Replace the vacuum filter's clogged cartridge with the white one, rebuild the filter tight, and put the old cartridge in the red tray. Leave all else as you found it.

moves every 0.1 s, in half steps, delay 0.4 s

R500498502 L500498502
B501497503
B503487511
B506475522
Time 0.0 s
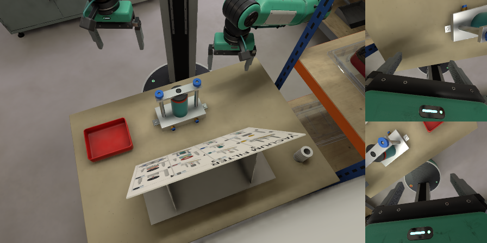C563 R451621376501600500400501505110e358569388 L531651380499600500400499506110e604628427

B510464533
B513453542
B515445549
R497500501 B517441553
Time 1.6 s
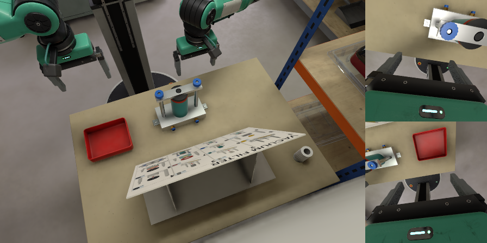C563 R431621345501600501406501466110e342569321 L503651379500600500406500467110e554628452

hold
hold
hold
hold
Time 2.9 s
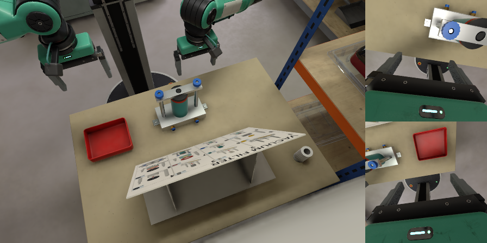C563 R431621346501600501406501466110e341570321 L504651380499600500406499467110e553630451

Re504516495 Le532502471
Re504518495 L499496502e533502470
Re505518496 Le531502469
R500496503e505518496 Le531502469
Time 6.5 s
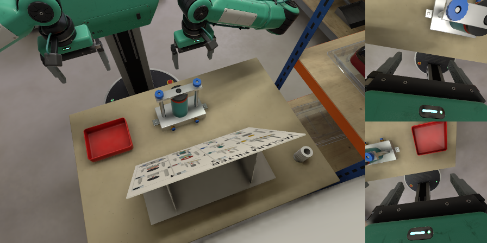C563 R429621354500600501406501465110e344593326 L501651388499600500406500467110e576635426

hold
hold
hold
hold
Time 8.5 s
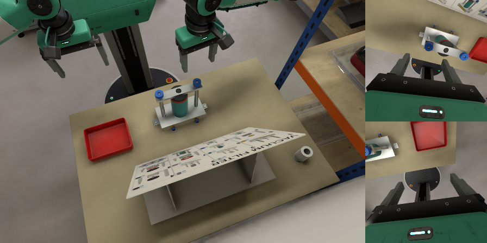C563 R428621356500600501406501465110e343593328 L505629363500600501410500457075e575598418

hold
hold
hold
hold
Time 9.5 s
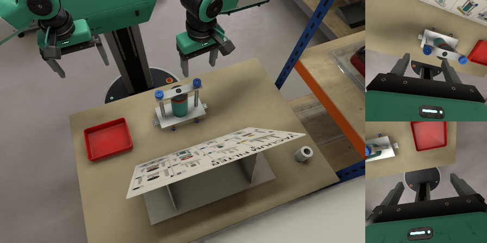C563 R428621356500600501406501465110e343594328 L505631361500600500410500457075e575596418

L497518500500536500500
L496528499500552500500
L496532499500562500500
L497536500500568500500
L499536502500570500500
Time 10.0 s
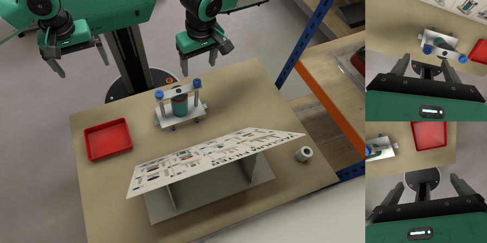C563 R428621356500600501406501465110e343594328 L505631361500600500408500461071e575596418

L499534502500568500500e502518501
L499530502500562500500e502512501
L499526502498552499500
L499522502498542499500
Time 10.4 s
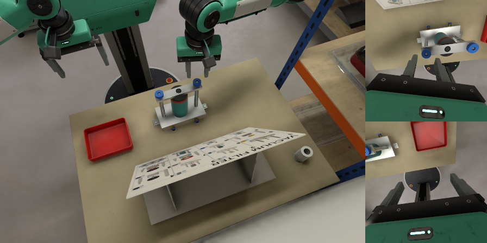C563 R428621356500600501406501465110e343594328 L504638361500600500400500504040e575601418

L499512502500528500500
L500508503500516500460
L499502502500508500500
hold
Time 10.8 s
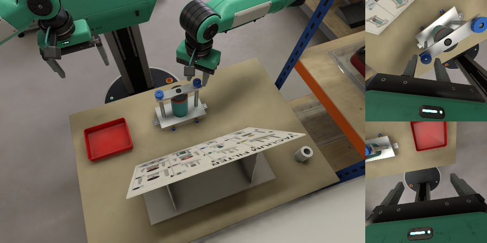C563 R428621356500600501406501465110e343594328 L504645361500600500412500548040e576605419

L499498502
L499498502500496500500
L499498502500476500500
L499498502500452500500
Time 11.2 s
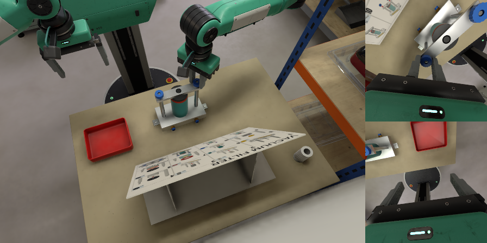C563 R428621356500600501406501465110e343594328 L504648361500600500420500561026e576606419

L499498502500422500500
L499498502500398500500
L499498502499388502500e498494499
L500498500499386502500
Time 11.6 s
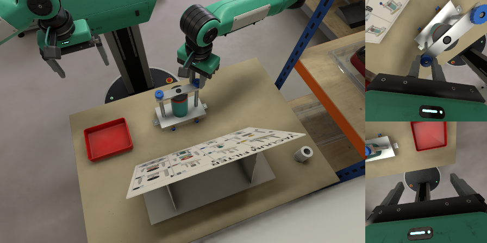C563 R428621356500600501406501465110e343594328 L504648361500600500416500555026e576606419

L500498500499386502500
L500498500499386502500
L500498500499388502500
L502498501499386502500
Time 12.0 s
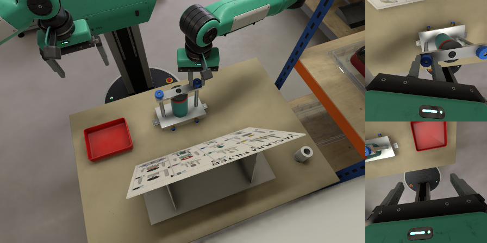C563 R428621356500600501406501465110e343594328 L504647361500600500401500490026e576606419

L502498501497386500500e502490501
L502498501497386500500
L500498503497386500500
L500498503497386500500
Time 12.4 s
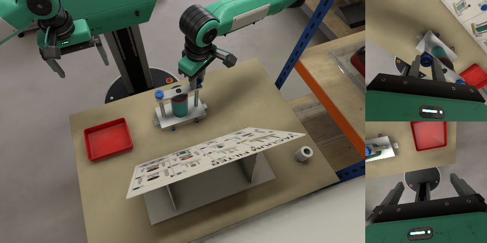C563 R428621356500600501406501465110e343594328 L504647361500600501441501419026e576605419

L500498503497386500500
L500498503498386499500
L500498503498386499500e500494500
L500498503498386499500
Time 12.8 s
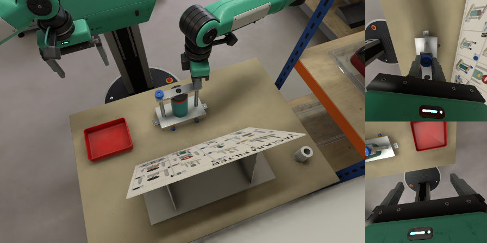C563 R428621356500600501406501465110e343594328 L504647361500600501522501402026e576604419

L500498503500386500500
L500498503500386500500
L499498504500388500500e498494499
L499498504500388500500
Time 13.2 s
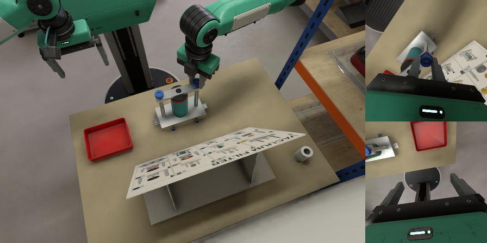C563 R428621356500600501406501465110e343593328 L504647361500600500587500451026e576604419

L499498504500386500500
L499498504500386500500
L498498503500386500500
L498498503500386500500e502492501
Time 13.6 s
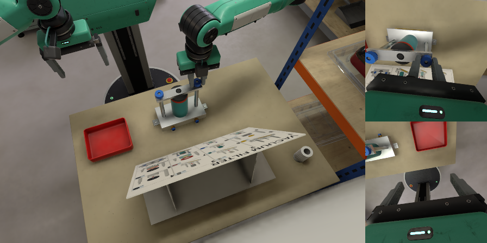C563 R428621356500600501406501465110e343593328 L504647360500600500594500533026e576603419

L498498503500386500500
L498498503498396499500
L499498502498434499500
hold
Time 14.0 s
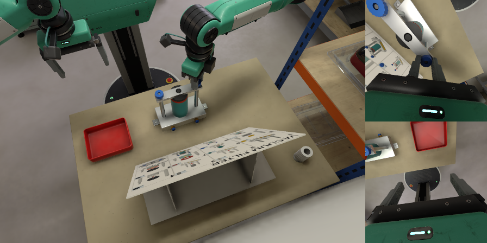C563 R428621356500600501406501465110e343593328 L505647361500600500538500592026e576602419

hold
hold
L499498502499500502510
hold
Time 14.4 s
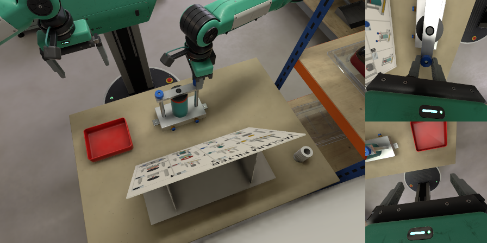C563 R428621356500600501406501465110e343593328 L505647361500600500470500595026e576601419

hold
hold
L499498502498526499500
L499498502500574497500
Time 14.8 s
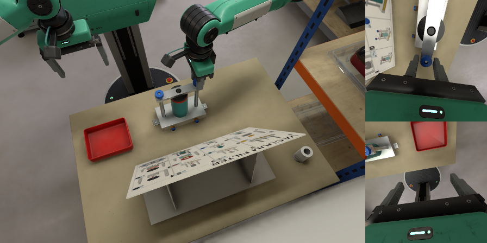C563 R428621356500600501406501465110e343593328 L505647361499600500468500595036e576601420

L499498502501606498500
L499498502500616500500e500502500
L499498502500618500500
L499498502500620500500
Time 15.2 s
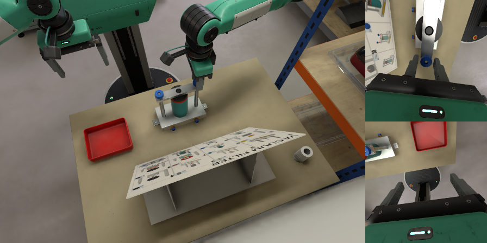C563 R428621356500600501406501465110e343593328 L505647361500600500482500598036e576601420

L498498503500620500500
L500500503498620499500e500502500
L500498503498620499500
L499498502500620500500
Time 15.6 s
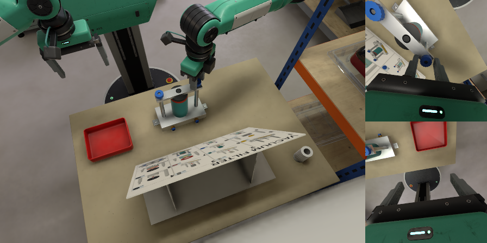C563 R428621356500600501406501465110e343594328 L504647361500600500563500577036e576602419

L499500502501620498500
L499498502501620498500
L499498502500620500500e500502497
L499498502500618500500
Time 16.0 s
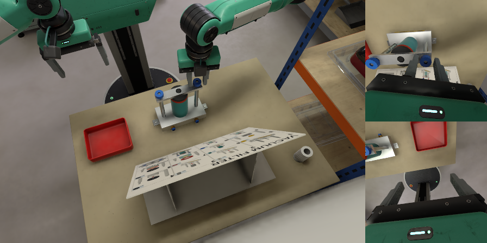C563 R428621357500600501406501465110e343593328 L505647361500600500600500499036e576603419

L499498502500618500500
L499498502500622500500
L499498502500620500500e501498498
L499500502500620500500
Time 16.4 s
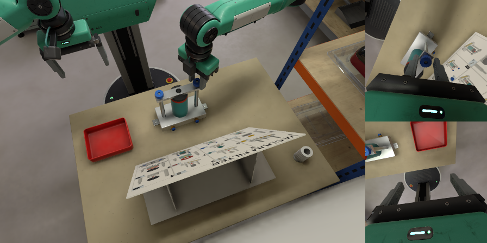C563 R428621356500600501406501465110e343593328 L505647361500600500563500422036e576604419

L499498502500620500500
L499498502500618500500
L500498503500620500500
L500500503501620498500e498500496
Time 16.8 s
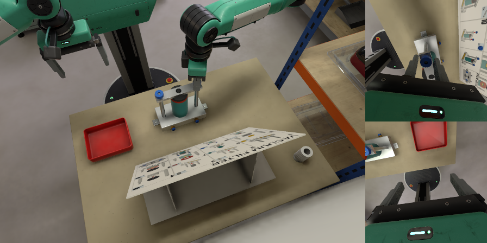C563 R428621356500600501406501465110e343594328 L504647361500600500479500402036e576605419

L499498502500592497464
L498498503498546499500
L500498503500512500500
hold
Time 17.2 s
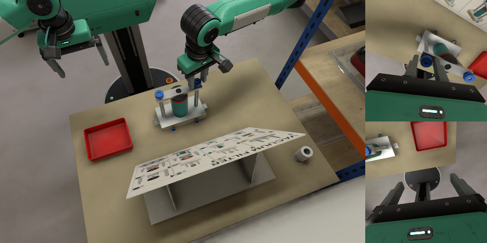C563 R428621356500600501406501465110e343594328 L505647361499600500411500454036e576606419

L500498503500474500500
L500498503500426500500
L500498503500392500500
L500498503499380502500
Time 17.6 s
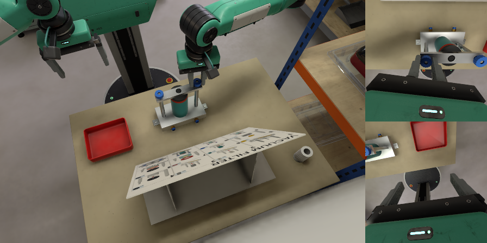C563 R428621356500600501406501465110e343594328 L504647361500600500401500485026e576606419

L500498503499382502500e498492499
L499498502499380502500
L499498502499380502500
L499498502499382502500
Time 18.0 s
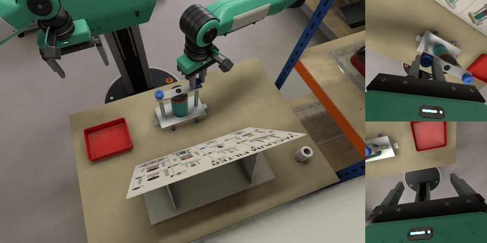C563 R428621356500600501406501465110e343594328 L504647361500600500426500433026e576606419

L499498502499382502500
L499498502497380500500
L499498502497378500500e502494501
L499498502497380500500
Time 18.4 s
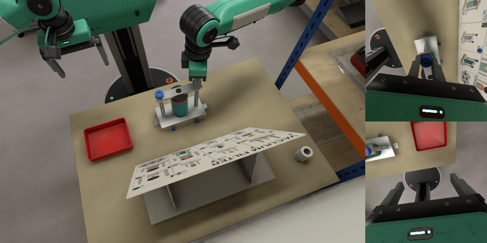C563 R428621356500600501406501465110e343594328 L504647361500600501505501400026e576604419

L499498502498382499500
L499498502500380500500
L499498502500380500500e498492499
L499498502500380500500
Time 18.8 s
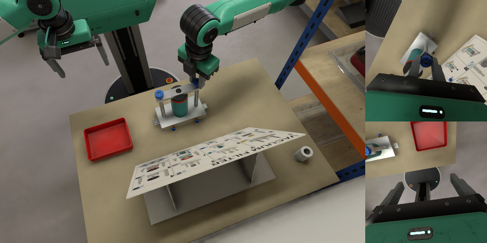C563 R428621356500600501406501465110e343593328 L504647361500600500580500441026e576604419

L499498502500382500500
L500498503500378500500
L500498503500380500500
L500498503500382500500e498492499
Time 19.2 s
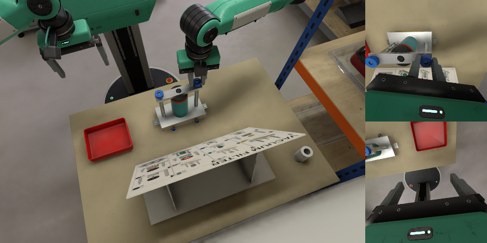C563 R428621356500600501406501465110e343593328 L504647361500600500597500525026e576603419

L500498503500380500500
L500498503500382500500
L500498503500406500500
L500498503500454500500
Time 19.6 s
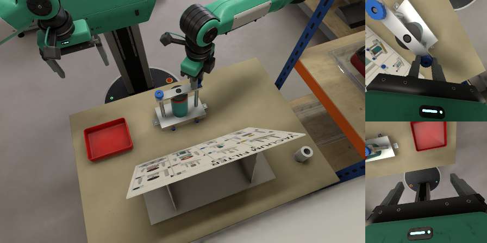C563 R428621356500600501406501465110e343593328 L504647361500600500541500591026e576602419

hold
hold
L500498503498500499510
hold
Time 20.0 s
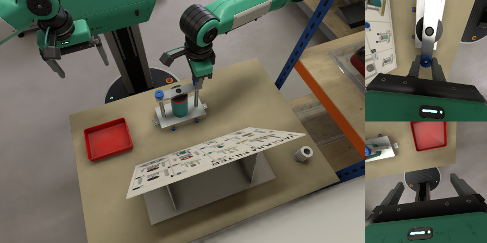C563 R428621356500600501406501465110e343593328 L504647361500600500470500595026e576601419

hold
L499498502500502500500
L497498500500510500500
L499498502500550500500
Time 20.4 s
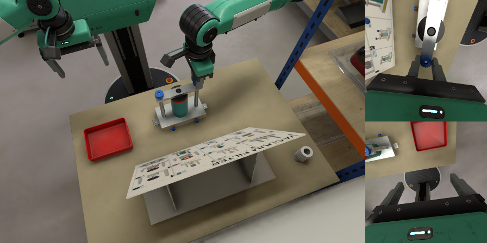C563 R428621356500600501406501465110e343593328 L504647361500600500467500594036e576601419

L499498502500594500500e502500501
L499498502500616500500
L499498502500618500500
L499500502500620500500
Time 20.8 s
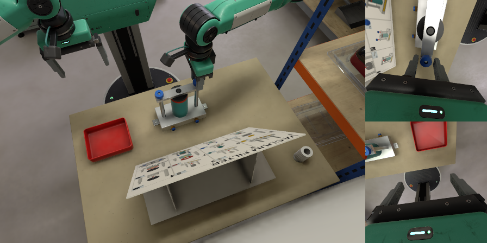C563 R428621356500600501406501465110e343593328 L504647361500600500474500597036e576601419

L499498502498618499500
L499498502498620499500e500502500
L500498503501620498500
L500498503501620498500
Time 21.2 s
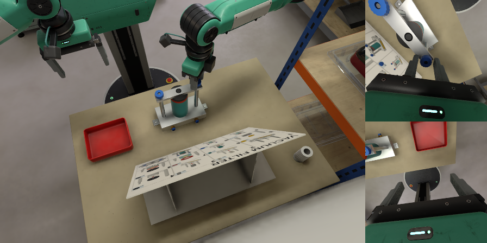C563 R428621356500600501406501465110e343593328 L504647361500600500555500584036e576602419

L499496502500618500500
L499498502500618500500e500504497
L499500502500620500500
L498500503500620500500
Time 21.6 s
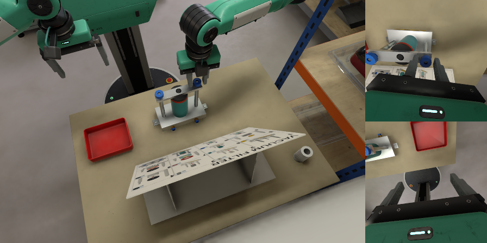C563 R428621356500600501406501465110e343594328 L505647361500600500600500510036e576603419

L499500502500620500500
L499498502500620500500e500498497
L499498502500618500500
L499498502500618500500
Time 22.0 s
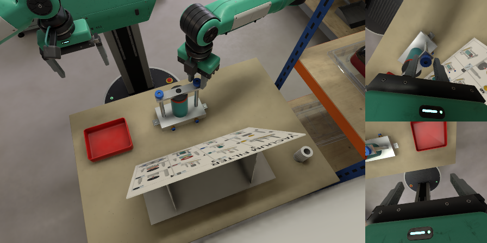C563 R428621357500600501406501465110e343593328 L504647361500600500571500430036e576604419

L499498502500618500500
L499498502500618500500
L500498503498618499500e498502499
L500498503498620499500
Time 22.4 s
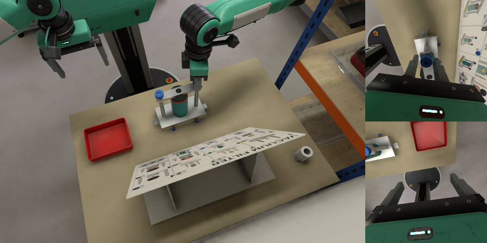C563 R428621356500600501406501465110e343593328 L504647361500600500490500401036e576604419

L499498502501612498464
L499498502501570498500
L499498502500524500500
hold
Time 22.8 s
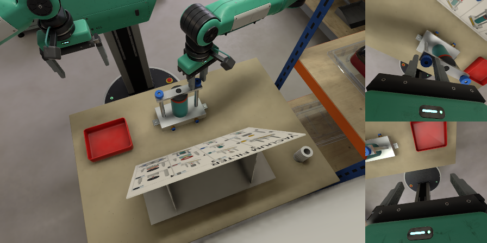C563 R428621356500600501406501465110e343593328 L505647361500600500417499445036e576605419

L499498502500492500500
L499498502500450500500
L499498502500406500500e501490498
L500498503500386500500
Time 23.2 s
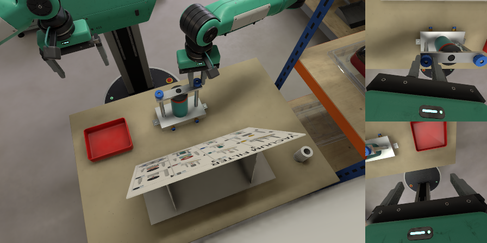C563 R428621356500600501406501465110e343593328 L504647361500600500401500485026e576606419

L500498503500380500500
L500498503499380502500
L500498503499380502500
L500498503500382500500
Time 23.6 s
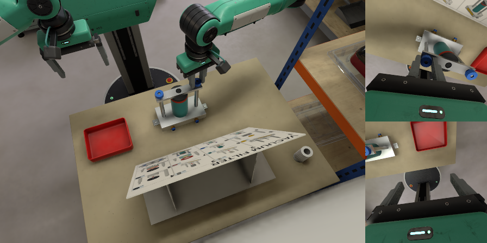C563 R428621356500600501406501465110e343594328 L504647361500600500419500442026e576605419

L500498503500380500500
L500498503498382499500e502492501
L500498503498380499500
L500498503500380500500
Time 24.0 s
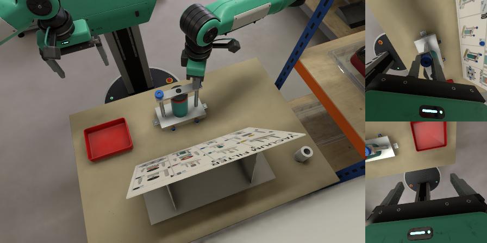C563 R428621356500600501406501465110e343594328 L504647361500600500494500400026e576605419

L500498503500380500500
L500498503498382499500
L500498503500380500500e498494499
L500498503500380500500
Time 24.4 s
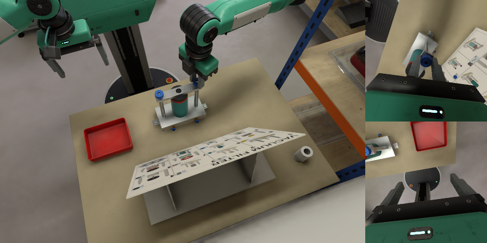C563 R428621356500600501406501465110e343593328 L504647361500600500574500432026e576603419

L500498503500380500500
L500498503500380500500
L500498503500382500500e500492500
L500498503500382500500
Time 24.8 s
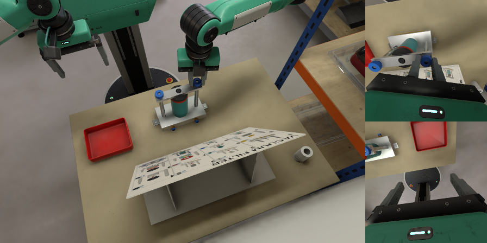C563 R428621356500600501406501465110e343593328 L504647361500600500599500514026e576603419

L499498502500380500500
L499498502500380500500
L499498502500388500500
L499498502500430500500
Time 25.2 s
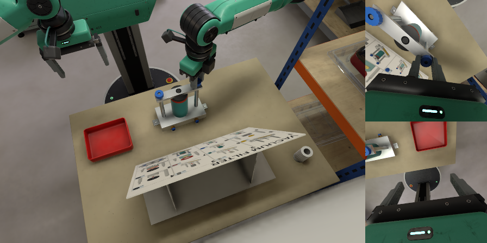C563 R428621356500600501406501465110e343593328 L504647361500600500552500585026e576602419

hold
hold
hold
L499498502500500500510
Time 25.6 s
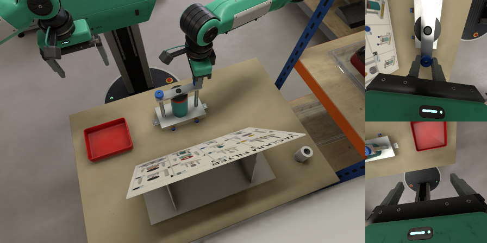C563 R428621356500600501406501465110e343593328 L504647361500600500472500596026e576601419

hold
hold
hold
L499498502498526499500e500494500
L499498502498572499500
